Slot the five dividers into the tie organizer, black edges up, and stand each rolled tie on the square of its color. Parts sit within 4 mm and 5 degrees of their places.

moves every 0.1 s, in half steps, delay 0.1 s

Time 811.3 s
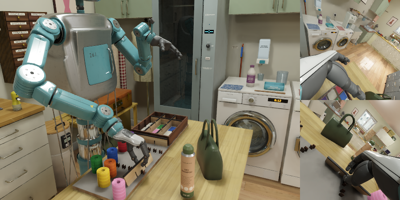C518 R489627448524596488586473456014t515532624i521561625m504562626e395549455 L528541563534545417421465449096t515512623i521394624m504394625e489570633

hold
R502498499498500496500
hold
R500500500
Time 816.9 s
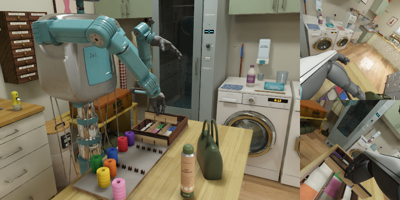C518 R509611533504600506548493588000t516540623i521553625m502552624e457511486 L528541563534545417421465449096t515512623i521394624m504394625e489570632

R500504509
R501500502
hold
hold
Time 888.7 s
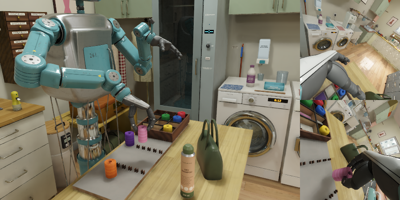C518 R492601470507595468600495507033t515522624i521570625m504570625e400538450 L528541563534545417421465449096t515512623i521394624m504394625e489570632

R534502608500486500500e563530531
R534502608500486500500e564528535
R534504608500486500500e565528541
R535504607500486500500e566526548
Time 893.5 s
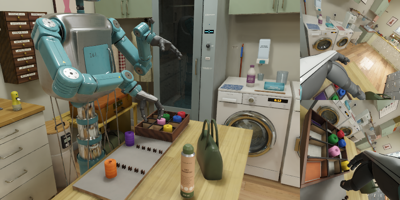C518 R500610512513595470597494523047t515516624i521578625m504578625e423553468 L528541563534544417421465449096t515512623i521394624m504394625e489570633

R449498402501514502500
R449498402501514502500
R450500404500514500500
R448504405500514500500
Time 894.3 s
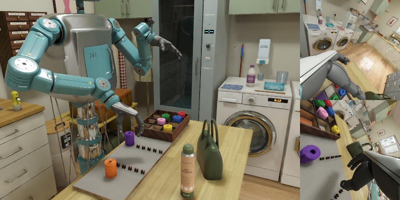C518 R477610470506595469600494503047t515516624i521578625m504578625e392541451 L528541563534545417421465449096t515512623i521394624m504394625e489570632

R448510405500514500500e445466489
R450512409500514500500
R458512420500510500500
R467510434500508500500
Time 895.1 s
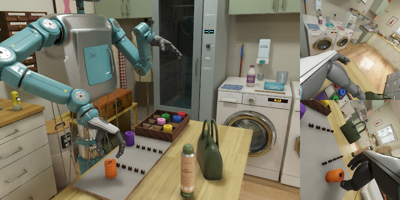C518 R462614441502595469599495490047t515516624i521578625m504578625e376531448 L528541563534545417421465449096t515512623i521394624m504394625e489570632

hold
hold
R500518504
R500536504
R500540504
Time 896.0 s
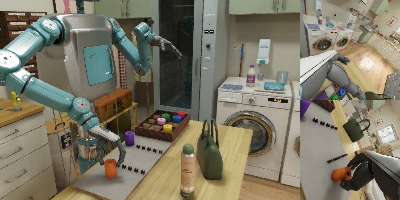C518 R462622442502595469599495490047t515516624i521578625m504578625e378535449 L528541563534545417421465449096t515512623i521394624m504394625e489570632

R500502500
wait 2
Rt500503500i500497500m500497500
Rt500505500i500495500m500495500
hold
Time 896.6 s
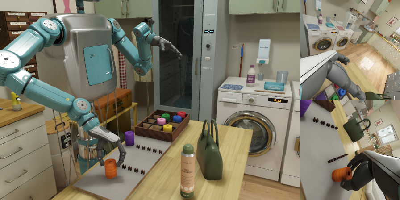C518 R462623442502595469599495490045t515517624i521577625m504577625e378536449 L528541563534545417421465449096t515512623i521394624m504394625e489570632

Rt500504500i500495500m500495500
Rt500499500i500501500m500495500
Ri500501500m500495500
Rt501503500i500498500m500500499
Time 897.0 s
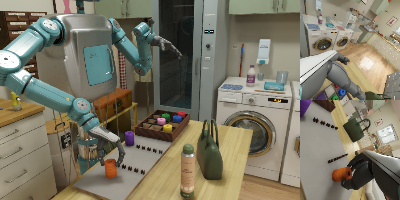C518 R462623442502595469599495490040t515518624i521574625m504571625e378536449 L528541563534545417421465449096t515512623i521394624m504394625e489570632

Rt501511498i499493499m500500499
R500498500t501512498
R500490500t500508499i500495499m500498500
R500476500t500508499i500494499m500497500
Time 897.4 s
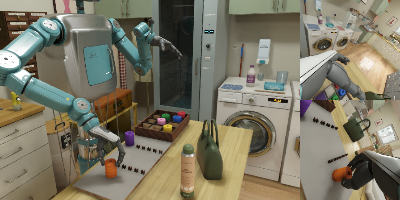C518 R462622442502595469599495490037t515521624i521573625m504572625e378536449 L528541563534545417421465449096t515512623i521394624m504394625e489570632

R500454500t501509499i500493499
R503436505500498500500t501510498m500497499
R510430529500494500500t501511498i500492499m500495499
R520434557500490500500t501512498i500491499
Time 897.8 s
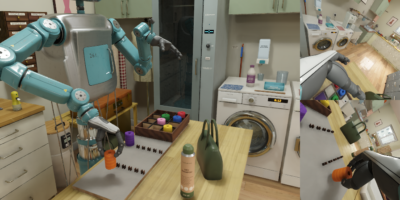C518 R462612443502595469599495491035t515521624i521572625m504571625e376531448 L528541563534545417421465449096t515512623i521394624m504394625e489570632

R528452584500488500500i500491498
R534472599500488500500t501512498e535514498
R536484605500488500500t501513498
R535488607500488500500
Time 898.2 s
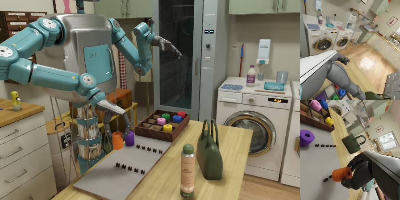C518 R469603461505595469600494500034t515521624i521571625m504570625e379530447 L528541563534545417421465449096t515512623i521394624m504394625e489570632

R535494607503488501500
R535496607502488499500t501513497i499492498
R535498607500488500500i499491498m500496499e574544523
R535500607500486500500t501514497e580542530
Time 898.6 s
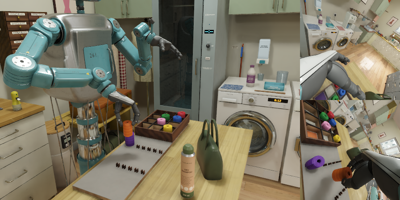C518 R476601484508595470599494508033t515522624i521571625m504570625e391539450 L528541563534545417421465449096t515512623i521394624m504394625e489570632

R537502607500486500500e580542536
R537506607500488500500t501515497i500490498e580544545
R535508607500488500500e578542553
R533512602500488500500e572538556
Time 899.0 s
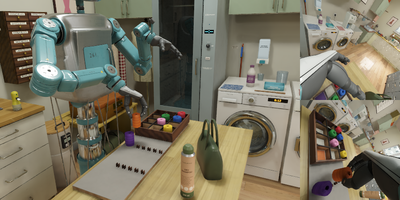C518 R484602507510595471598495518033t514522624i521571625m504569625e409548457 L528541563534545417421465449096t515512623i521394624m504394625e489570632

R529514590500490500500
R525514573502492499500
R518512549
R510510529500498500500
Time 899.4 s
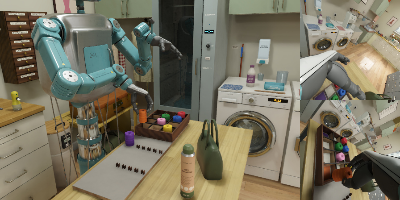C518 R491605526512595472597495524032t514523624i521571625m504569625e423557471 L528541563534545417421465449096t515512623i521394624m504394625e489570632

R504506513
hold
hold
hold
R498514501
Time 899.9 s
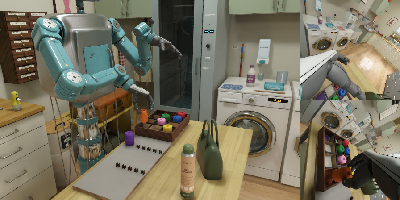C518 R491606528512595471597495525032t514523624i521571625m504569625e424557472 L528541563534545417421465449096t515512623i521394624m504394625e489570632

R498532501
R498548501
R500556500t503514497m500495498e491514509
R500550500
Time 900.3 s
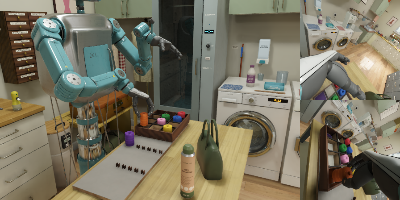C518 R491612528512595471597495525032t514523624i521571625m504569625e423560473 L528541563534545417421465449096t515512623i521394624m504394625e489570632

R500538500
R500526500
R500514500
R500506500
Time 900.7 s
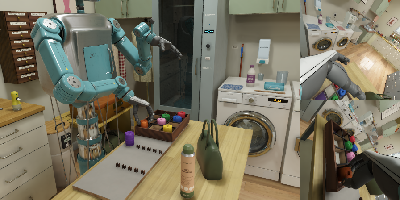C518 R491621528512595471597495525032t515522624i521571625m504569625e421562475 L528541563534545417421465449096t515512623i521394624m504394625e489570632

R500502500
hold
hold
Rt500507499i500495499m500498500
Rt500501500i500499500m500499500
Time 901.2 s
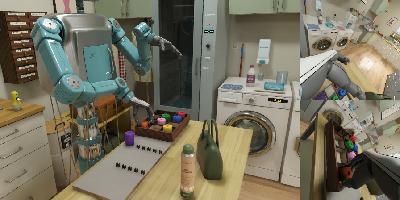C518 R491621528512595471597495525032t515522624i521571625m504569625e421562475 L528541563534545417421465449096t515512623i521394624m504394625e489570632

Rt500499500i500501500m500501500
Rt500499500i500502500m500502500
Rt500499500i500502500m500503500
Rt500498500i500503500m500503500
Rt500495500i500505500m500506500
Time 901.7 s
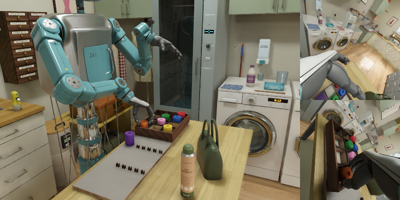C518 R491621528512595471597495525038t515520625i521574625m504572625e421562475 L528541563534545417421465449096t515512623i521394624m504394625e489570632

Ri500505500
Rt500497500i500502500
hold
R500496500
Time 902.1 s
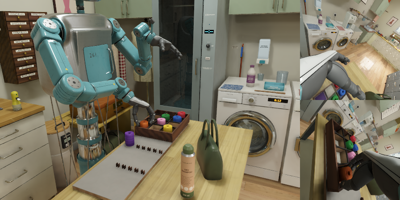C518 R491621528512595471597495525047t515515625i521578625m504577625e421562475 L528541563534545417421465449096t515512623i521394624m504394625e489570632

R500486500t500501500
R498470496
R495452494500498500500
R484450472500494500500
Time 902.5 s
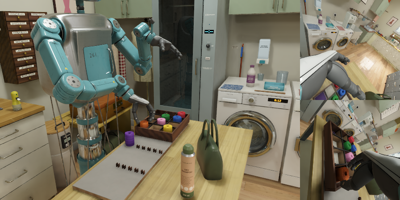C518 R491617527513595472597495525046t515516624i521578625m504577625e421561474 L528541563534545417421465449096t515512623i521394624m504394625e489570632

R466460441500490500500e461456435
R453478418500486500500e435448423
R447494412500484500500e417448427
R451508419500486500500e419454444
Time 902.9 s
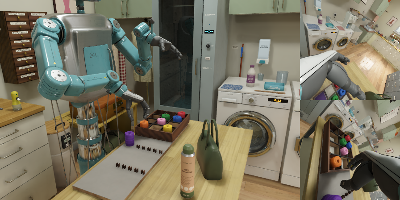C518 R483610514515595473594494533046t515516624i521578625m504577625e413553462 L528541563534545417421465449096t515512623i521394624m504394625e489570632

R460518433500488500500
R471520450500492500500
R481518467501496502500
R489512483501498502500
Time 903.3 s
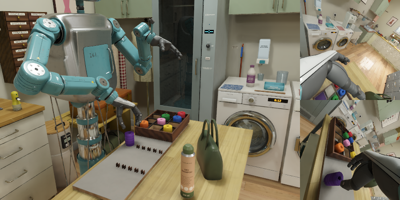C518 R475613501518595474591494540046t515516624i521578625m504577625e398545453 L528541563534545417421465449096t515512623i521394624m504394625e489570632

hold
hold
hold
R502518499
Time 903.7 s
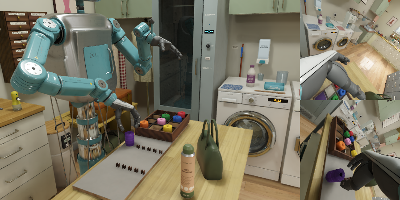C518 R475614500517595475591494541046t515516624i521578625m504577625e396545453 L528541563534545417421465449096t515512623i521394624m504394625e489570632

R502536499
R499538498
R500528500
R500520500
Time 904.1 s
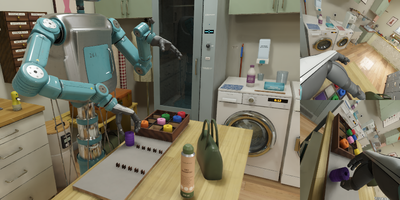C518 R475620500517595475591495541046t515516624i521578625m504577625e397547454 L528541563534545417421465449096t515512623i521394624m504394625e489570632

R500512500
hold
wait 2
Rt500505500i500495500m500495500
hold
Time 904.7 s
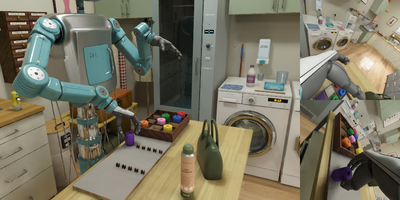C518 R475623500517595475591494541046t515516624i521578625m504577625e397549455 L528541563534545417421465449096t515512623i521394624m504394625e489570632

Rt500505500i500495500m500495500
Rt501500500i499500500m500495500
Rt500499500m500495500
Rt500504499i500497500m500499500
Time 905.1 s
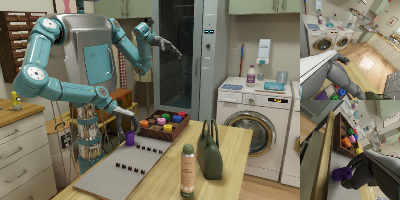C518 R475623500517595475591494541039t515519625i521574625m504572625e396549455 L528541563534545417421465449096t515512623i521394624m504394625e489570632

Rt500512498i500493499m500499499
Rt501514498i500492499
R500494500t501512498m500498499
R500484500t501512498i500492498m500496499
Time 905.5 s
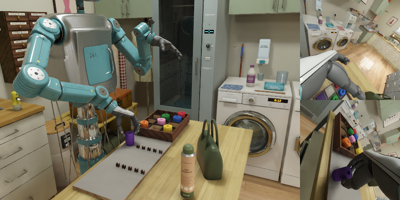C518 R475623500517595475591494541036t515521624i521573625m504572625e396549455 L528541563534545417421465449096t515512623i521394624m504394625e489570632

R500466500
R501442502i500491498m500495499
R510428515500502500500t501512498e519474488
R523428542498504501500e546490502
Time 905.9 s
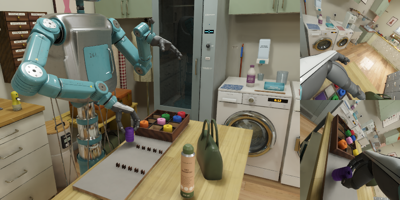C518 R475615500517595475591494541034t515522624i521572625m504571625e396546453 L528541563534545417421465449096t515512623i521394624m504394625e489570632

R537442571498506501500t501513498e573514522
R549462590500508500500t501513497e593532543
R553478599500508500500e599540560
R554488600500506500500i499491499e596540573
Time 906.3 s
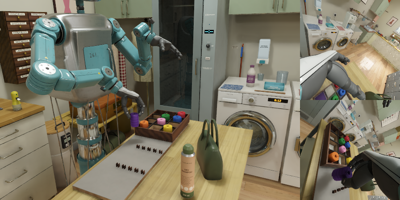C518 R482603513516595473593495537033t515523624i521571625m504570625e410547457 L528541563534545417421465449096t515512623i521394624m504394625e489570632

R555494602500506500500e592536582
R555496602499508498500t501513497i499491498e585530590
R555498602499508498500m500495499e577522596
R553502603502506499500t501514497i500490498e568518600
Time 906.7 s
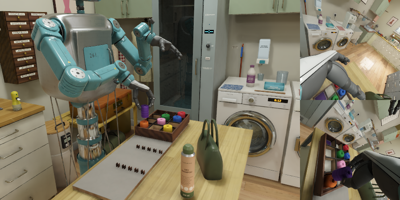C518 R493601535514595472595495532033t515523624i521571625m504570625e430555475 L528541563534545417421465449096t515512623i521394624m504394625e489570632

R552504601502506499500e560512602
R552508601499506498500e551506607
R549512594499506498500e540502603
R542514580502504499500e528500589
